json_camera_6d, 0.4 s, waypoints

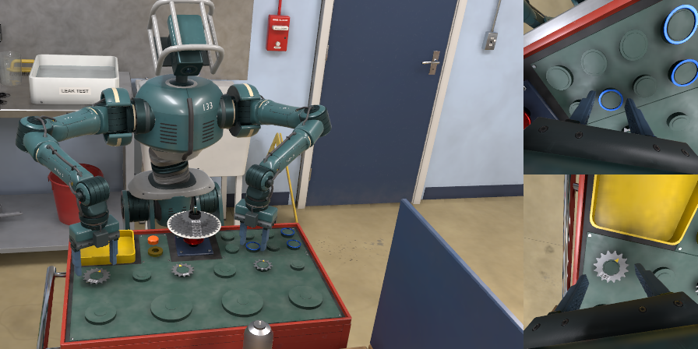R -417 226 1495, -9 90 43, 78 -21 60, 82. L -24 196 1698, -9 90 43, 92 23 -30, 53. Base. Camera 1898, 9 -90 -43
{"right": {"position": [-0.417, 0.226, 1.495], "rotation": [-0.625, -0.387, 0.678, 0.776, -0.209, 0.596], "gripper": 0.082}, "left": {"position": [-0.024, 0.196, 1.698], "rotation": [0.370, -0.374, 0.850, 0.925, 0.234, -0.300], "gripper": 0.053}, "base": [0.000, 0.000, 0.000]}

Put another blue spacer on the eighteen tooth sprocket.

{"right": {"position": [-0.417, 0.226, 1.495], "rotation": [-0.625, -0.387, 0.678, 0.776, -0.209, 0.596], "gripper": 0.082}, "left": {"position": [-0.024, 0.196, 1.698], "rotation": [0.370, -0.373, 0.851, 0.925, 0.233, -0.300], "gripper": 0.032}, "base": [0.000, 0.000, 0.000]}
